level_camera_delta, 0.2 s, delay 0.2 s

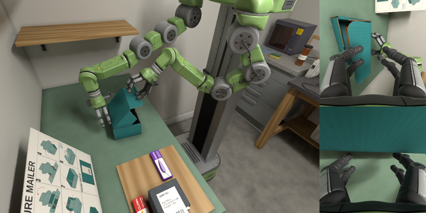R -280 675 694, 19 97 -15, 44 -23 -87, 94, tips 18 -55 147, 18 55 146, -18 55 147, -18 -55 147. L -112 505 723, -69 67 -28, -62 -74 -25, 44, tips 18 30 146, 18 -30 147, -18 -30 146, -18 31 146. Base. Camera 1550, 3 64 77, 100 -4 0

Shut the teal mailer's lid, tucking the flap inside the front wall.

R500500500500500500501t500500500i500500500m500500500r500500500 L486536494507502485501t500501500i500500500m500500500r500500500 B500500500
